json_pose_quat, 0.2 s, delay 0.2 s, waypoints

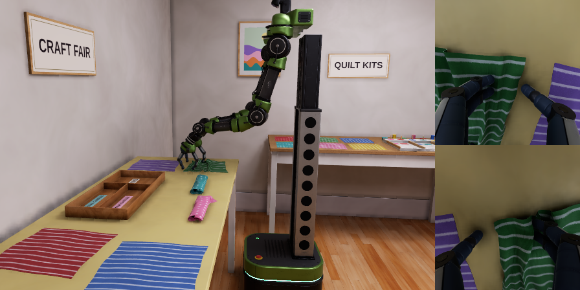R 563 -46 817, -1 0 -100, -100 3 1, 83, tips 0 -51 145, 12 49 146, -12 50 147. L 577 144 818, 0 0 -100, 100 4 0, 45, tips 0 32 145, 12 -30 147, -12 -30 147. Base. Camera 251 2167 1326, 8 -98 -18, -100 -8 1
{"right": {"position": [0.563, -0.046, 0.817], "rotation": [0.003, 0.697, -0.717, -0.001], "gripper": 0.083, "thumb": [0.000, -0.051, 0.145], "index": [0.012, 0.049, 0.146], "middle": [-0.012, 0.050, 0.147]}, "left": {"position": [0.577, 0.144, 0.818], "rotation": [0.000, -0.692, -0.722, 0.000], "gripper": 0.045, "thumb": [0.000, 0.032, 0.145], "index": [0.012, -0.030, 0.147], "middle": [-0.012, -0.030, 0.147]}, "base": [0.000, 0.000, 0.000]}

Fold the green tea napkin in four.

{"right": {"position": [0.562, -0.045, 0.825], "rotation": [-0.004, 0.697, -0.717, 0.001], "gripper": 0.058, "thumb": [0.000, -0.037, 0.145], "index": [0.012, 0.035, 0.147], "middle": [-0.012, 0.037, 0.147]}, "left": {"position": [0.576, 0.144, 0.825], "rotation": [0.000, -0.692, -0.722, -0.001], "gripper": 0.050, "thumb": [0.000, 0.033, 0.145], "index": [0.012, -0.032, 0.147], "middle": [-0.012, -0.034, 0.147]}}
